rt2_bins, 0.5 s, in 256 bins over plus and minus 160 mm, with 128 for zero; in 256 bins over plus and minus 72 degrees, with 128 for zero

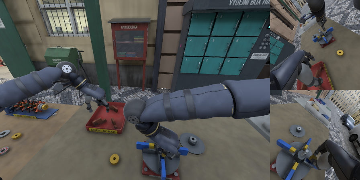R 395 8 951, 1 -1 -100, 21 -98 1, 0, tips 16 37 124, 16 58 125, 7 45 63, -10 43 55, -22 42 51. L 451 330 1011, 1 -1 -100, -34 94 -1, 44, tips 15 -6 124, 15 -87 125, 6 -43 74, -10 -40 66, -21 -39 60. Base. Camera 136 31 1342, 82 30 -48, 34 -94 0

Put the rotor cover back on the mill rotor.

0 128 130 120 122 127 126 255 128 128 128 128 128 128 128 128 128 128 128 128 128 128 128 128 128 128 128 128 128 138 128 128 128 128 128 128 128 128 128 128 128 128 128 128 128 128 128 128
